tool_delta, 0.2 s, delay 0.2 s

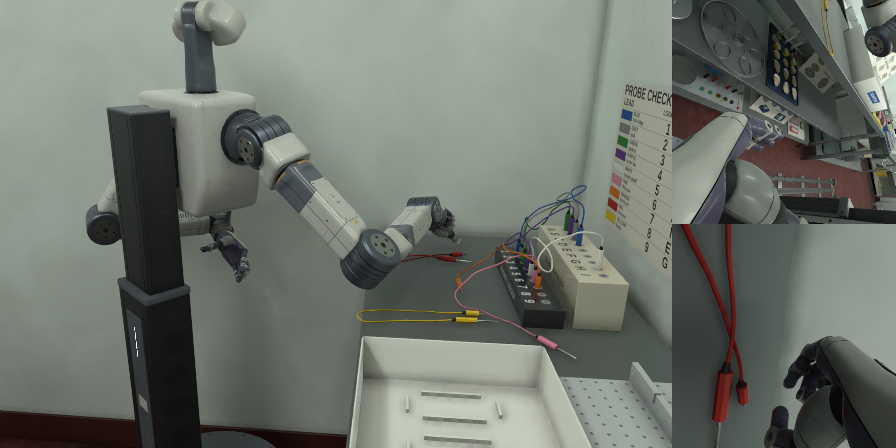R 336 538 1520, 79 58 23, -28 0 96, 10, tips 18 29 106, 18 65 107, 6 43 74, -10 40 66, -22 39 60. L -299 576 1449, -24 4 -97, -87 -46 20, 96, tips 15 12 123, 21 -106 124, 4 -106 125, -13 -107 122, -28 -104 102. Base. Camera 591, 0 31 95, 100 -1 0

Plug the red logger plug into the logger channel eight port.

R502498503498499498501t500500500i500501500m500500500r500500500l500500500 L500500500 B500500500
